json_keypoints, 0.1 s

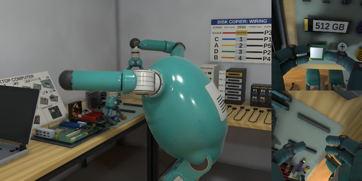R 379 -364 180, 0 0 -100, -91 -43 0, 37, tips 0 -30 130, 12 25 130, -12 24 131. L 333 53 12, 0 -1 -100, -9 -100 1, 30, tips 0 25 129, 12 -23 130, -12 -23 131. Base. Camera -416 1470 500, 39 -90 -19, -92 -40 -1
{"right": {"points": [378.8, -363.5, 299.5, 404.7, -351.9, 179.5, 353.0, -376.2, 179.6], "thumb": [0.0, -29.9, 130.1], "index": [11.5, 25.0, 130.5], "middle": [-11.5, 23.7, 130.6]}, "left": {"points": [333.4, 54.2, 131.9, 331.3, 27.9, 12.2, 335.7, 78.0, 11.7], "thumb": [0.0, 24.5, 129.4], "index": [11.5, -22.9, 130.4], "middle": [-11.5, -23.0, 130.7]}, "base": [0.0, 0.0, 0.000]}

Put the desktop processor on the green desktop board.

{"right": {"points": [378.8, -363.2, 299.6, 401.9, -353.0, 179.5, 355.8, -374.6, 179.6], "thumb": [0.0, -24.7, 129.4], "index": [11.5, 23.0, 130.4], "middle": [-11.5, 24.1, 130.7]}, "left": {"points": [333.4, 54.3, 132.2, 331.3, 28.1, 12.5, 335.6, 77.9, 11.9], "thumb": [0.0, 24.3, 129.3], "index": [11.5, -22.8, 131.1], "middle": [-11.5, -23.6, 130.4]}, "base": [0.2, 0.0, 0.000]}
